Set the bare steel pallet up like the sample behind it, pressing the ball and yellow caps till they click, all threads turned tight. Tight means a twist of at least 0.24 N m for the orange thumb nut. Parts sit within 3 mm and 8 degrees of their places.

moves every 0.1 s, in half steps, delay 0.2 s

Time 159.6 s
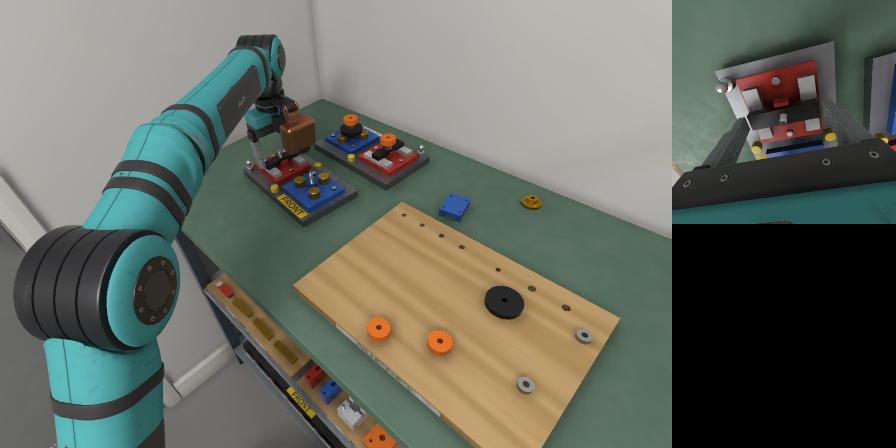C543 R457627447500600500578500563095

R588462405500464500500
R591472400500460500500
R595478397500458500500
R594480396502458499500
R595484395501458497500
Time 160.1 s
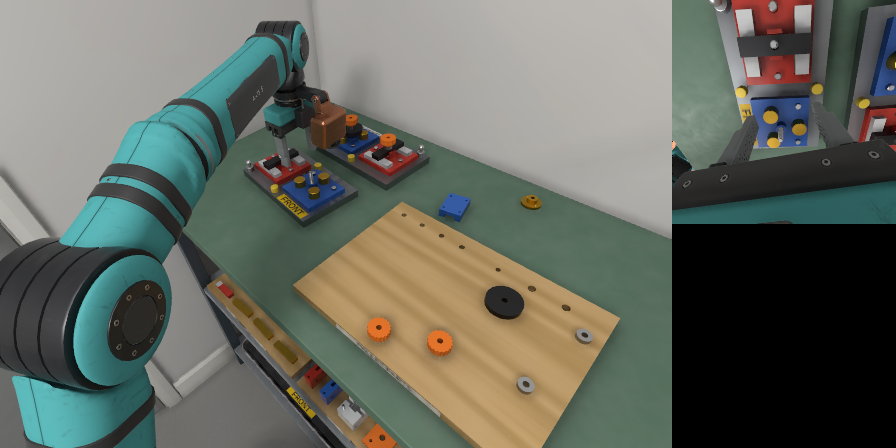C543 R473618431500600500563500577070

R595486395499458498500
R596488396499458498500
R596492396500458500500
R595494395500458500500
R595494395500458500500
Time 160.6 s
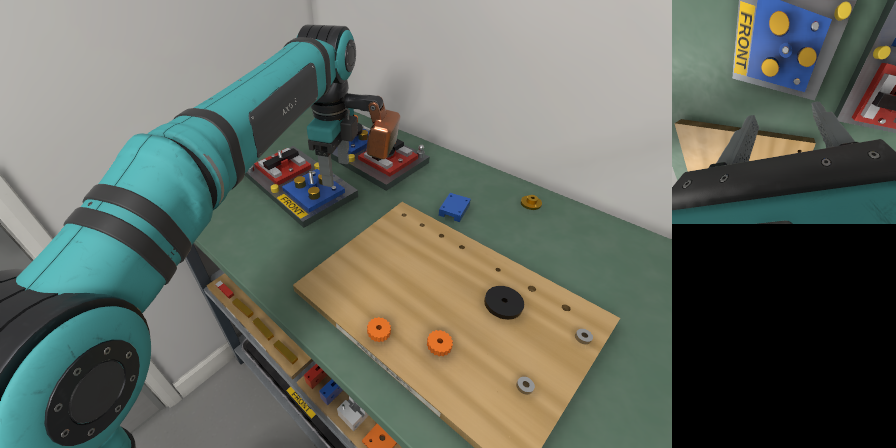C543 R493615410500600500536500593070

R595496395499458498500
R595498395501458497500
R596500396501458497500
R596500396499458498500
R595502397499458498500
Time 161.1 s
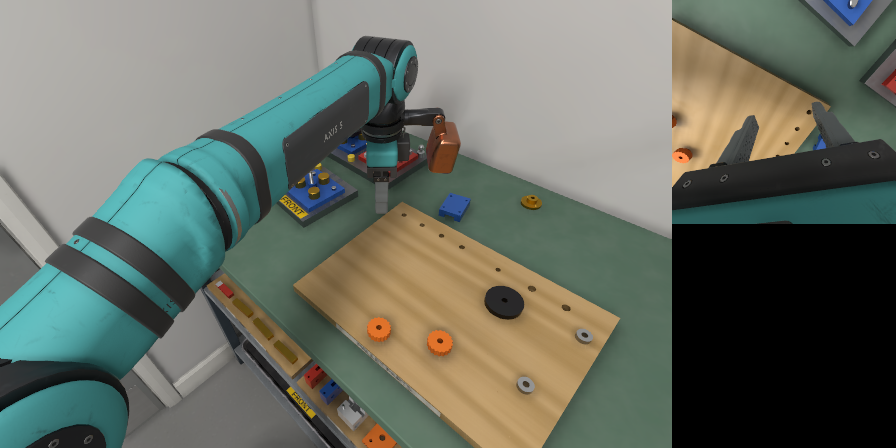C543 R514615388499600500504500600070

R595506397499458498500
R594508396502458499500
R595512395500458500500
R595516397500458500500
R591524402499458498500
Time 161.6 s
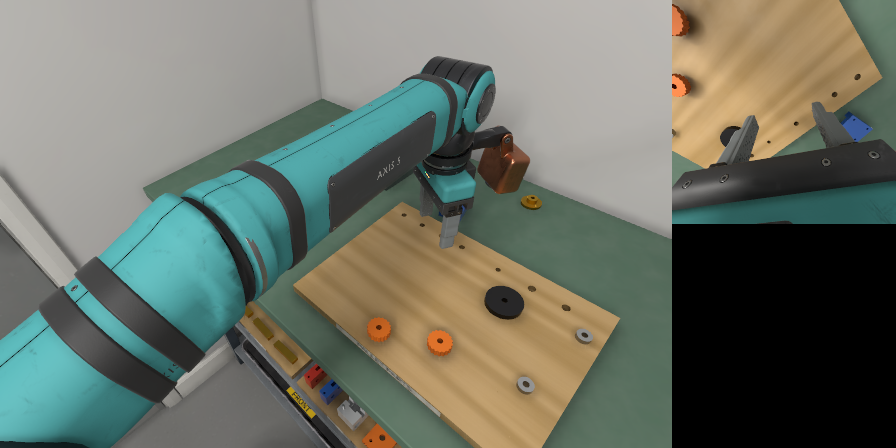C543 R537617364500600501470499595070

R584530410499458498500
R563536429499462498500
R542534452499470498500
R521524474499482498500
hold
